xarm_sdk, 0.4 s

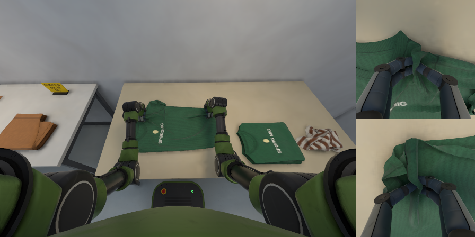R 638 -223 814, -1 0 -100, -98 -21 1, 0, tips 0 -6 139, 12 7 142, -12 8 142. L 605 259 815, -1 1 -100, 99 -14 -1, 0, tips 0 8 140, 12 -9 143, -12 -9 143. Base. Head 0 57. Camera 103 0 1606, 54 0 -84, 0 -100 0
right.set_servo_cartesian([638.5, -222.6, 813.7, 179.7, 0.0, -77.8])
right.set_gripper_position(0)
right.move_thumb(0.0, -5.6, 139.5)
right.move_index(11.5, 7.5, 142.4)
right.move_middle(-11.5, 7.9, 142.3)
left.set_servo_cartesian([605.4, 258.6, 814.6, -179.6, -0.4, 81.8])
left.set_gripper_position(0)
left.move_thumb(0.0, 7.5, 140.3)
left.move_index(11.5, -9.1, 143.3)
left.move_middle(-11.5, -8.6, 143.2)
base.move(0.0, 0.0, 0.0)
head.move(0.1, 57.4)

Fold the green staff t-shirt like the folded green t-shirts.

right.set_servo_cartesian([634.4, -223.9, 810.1, 179.6, 0.0, -77.8])
right.move_thumb(0.0, 11.4, 130.4)
right.move_index(11.5, -7.5, 136.4)
right.move_middle(-11.5, -7.1, 136.3)
left.set_servo_cartesian([602.2, 258.8, 811.8, -179.5, -0.3, 81.8])
left.move_thumb(0.0, -11.5, 130.3)
left.move_index(11.5, 6.7, 136.1)
left.move_middle(-11.5, 7.1, 136.1)
head.move(-0.1, 57.5)
